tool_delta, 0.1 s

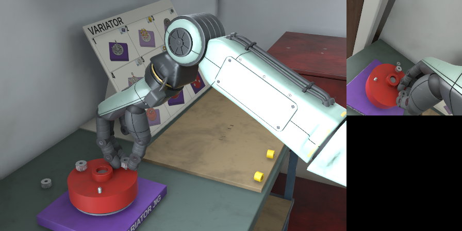R -85 385 622, 1 100 0, -88 0 48, 10, tips 21 42 148, 31 71 149, 8 72 149, -13 50 68. Camera 1278, 0 43 90, 100 0 0

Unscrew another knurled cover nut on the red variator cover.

R500500499499500488499t500499500i500501500m500501500r500499501
